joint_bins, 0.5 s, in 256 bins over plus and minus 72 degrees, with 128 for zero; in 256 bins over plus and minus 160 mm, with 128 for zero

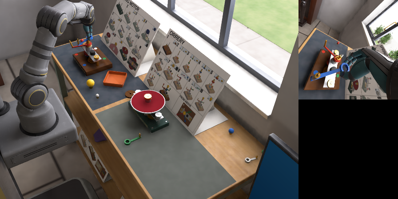R joints -14 29 32 91 -2 30 -23, 441 371 191, -1 -1 -100, 47 88 -1, 24, tips 12 19 104, 21 55 105, 6 56 105. Torso joints 529. Base. Camera -42 -1007 1043, 38 64 -66, 86 -52 0

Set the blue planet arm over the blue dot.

120 159 135 92 123 146 102 27 128 128 128 128 128 128 128 128 128 128 128 128 128
